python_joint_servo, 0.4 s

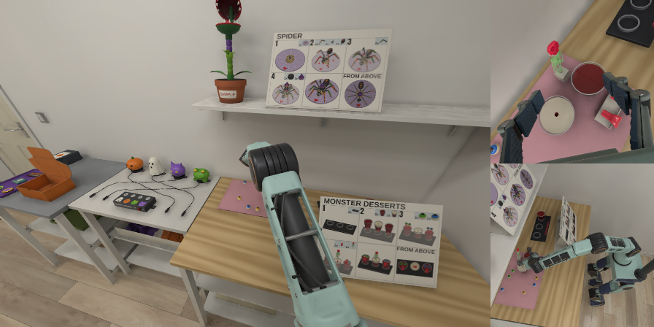R joints -23 52 -11 70 -41 51 -85, 735 29 146, 40 -53 -74, -80 -61 1, 100. Torso joints 357. Base. Head 5 31. Camera 10 143 697, 85 7 -52, 9 -100 0
arm.servo_j([-0.397, 0.906, -0.185, 1.225, -0.720, 0.882, -1.491])
arm.gripper.move(0.100)
torso.move(0.357)
base.move(0.000, 0.000, 0.000)
head.move(0.086, 0.543)

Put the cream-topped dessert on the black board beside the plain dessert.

arm.servo_j([-0.430, 1.040, -0.149, 1.021, -0.701, 0.964, -1.512])
head.move(0.085, 0.541)
